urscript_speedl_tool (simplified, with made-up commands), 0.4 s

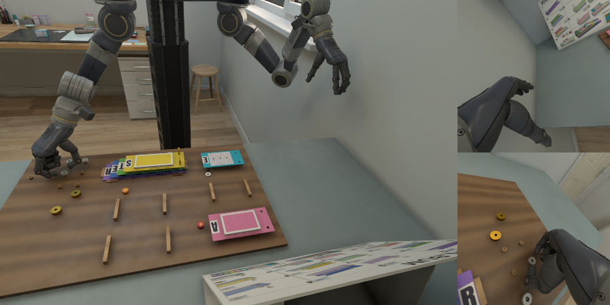R -424 486 483, 10 99 -9, -64 0 -76, 14, tips 17 27 106, 18 67 108, 6 44 75, -10 40 66, -21 39 59. L 332 279 746, 3 100 -3, -56 4 83, 96, tips 15 12 123, 21 -106 124, 4 -106 125, -13 -107 122, -28 -104 102. Base. Camera 1311, 5 62 79, 100 -8 0

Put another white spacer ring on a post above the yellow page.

right: speedl(in_tool([-0.002, 0.001, 0.017, 0.00, 0.00, 0.00]), a=5)
right: rq_move(218)
right: set_thumb([0.000, 0.000, 0.000])
right: set_index([0.000, 0.000, 0.000])
right: set_middle([0.000, 0.000, 0.000])
right: set_ring([0.000, 0.000, 0.000])
right: set_little([0.000, 0.000, 0.000])
left: speedl(in_tool([0.000, 0.000, 0.000, 0.00, 0.00, 0.00]), a=5)
left: rq_move(0)
left: set_thumb([0.000, 0.000, 0.000])
left: set_index([0.000, 0.000, 0.000])
left: set_middle([0.000, 0.000, 0.000])
left: set_ring([0.000, 0.000, 0.000])
left: set_little([0.000, 0.000, 0.000])
set_base([0.000, 0.000, 0.000])
